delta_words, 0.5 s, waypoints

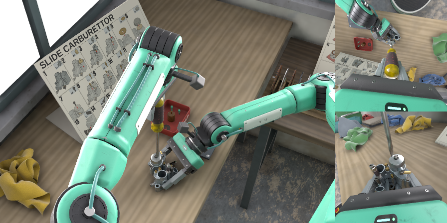R -30 1034 647, -77 47 -44, -49 0 87, 75. L -39 769 663, -10 99 5, -50 -1 -87, 31. Base. Camera 1053, -1 76 65, 100 1 0

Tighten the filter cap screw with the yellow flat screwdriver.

R down 1 tipaway 1 close 10 L near 2 ccw 60 tipleft 1 close 31 B500500500
